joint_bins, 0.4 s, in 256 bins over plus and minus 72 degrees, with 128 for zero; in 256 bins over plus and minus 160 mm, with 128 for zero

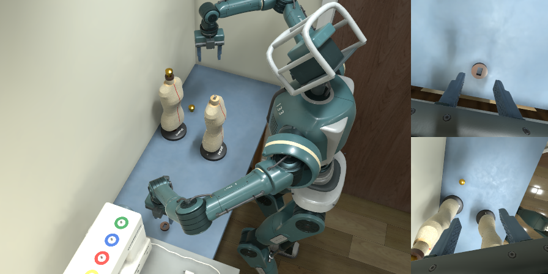R joints 114 52 -107 96 105 -91 -74, 473 -275 358, -1 -1 -100, -89 -45 2, 66. L joints 86 52 -124 93 -95 53 -48, 439 308 69, 0 -1 -100, -100 3 0, 50. Torso joints 427. Base. Camera 14 1032 1567, 21 -59 -78, -94 -34 0

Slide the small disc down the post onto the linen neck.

128 128 128 128 128 128 128 154 118 122 128 118 126 121 127 116 128 128 128 128
